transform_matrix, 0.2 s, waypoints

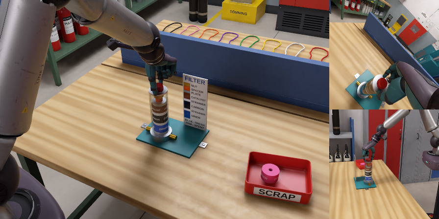R 603 110 203, -1 -2 -100, 90 44 -2, 25, tips 15 19 124, 15 75 125, 6 44 74, -10 40 66, -21 39 60. Base. Camera -23 -532 762, 58 57 -59, 68 -73 -5
matrix: -0.441 0.898 -0.009 0.603 0.898 0.441 -0.016 0.110 -0.010 -0.015 -1.000 0.203; gripper: 0.025; thumb: 0.015 0.019 0.124; index: 0.015 0.075 0.125; middle: 0.006 0.044 0.074; ring: -0.010 0.040 0.066; little: -0.021 0.039 0.060
base: 0.000 0.000 0.000

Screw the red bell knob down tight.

matrix: -0.848 0.530 -0.001 0.604 0.530 0.848 -0.009 0.111 -0.004 -0.008 -1.000 0.205; index: 0.015 0.074 0.125; ring: -0.010 0.041 0.066; little: -0.021 0.039 0.059
